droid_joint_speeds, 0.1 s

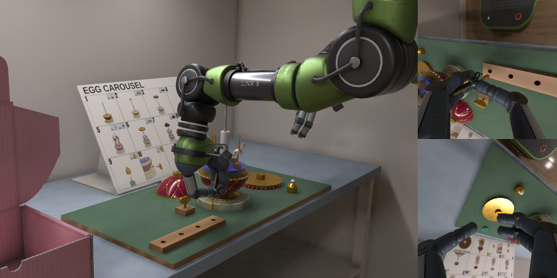R joints 1 -12 104 -26 -55 -111, 486 -240 144, 28 20 -94, -58 82 0, 30, tips 0 -24 130, 12 23 131, -12 23 131. L joints -3 -2 87 -15 -86 -86, 446 174 80, 0 -42 -91, 0 91 -42, 3, tips 0 -10 134, 12 -30 147, -12 -30 147. Torso joints 814. Base. Camera -168 923 422, 62 -75 -22, -77 -64 3

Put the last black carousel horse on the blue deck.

[0.00, 0.00, 0.00, 0.00, 0.00, 0.00, 0.76, 0.000, 0.000, 0.000, 0.000, 0.000, 0.000, 0.000, 0.000, 0.000, -0.03, 0.07, 0.41, 0.06, -0.45, 0.10, 1.00, 0.000, 0.018, 0.008, 0.000, 0.000, 0.000, 0.000, 0.019, 0.000, 0.000, 0.000, 0.000, 0.00]
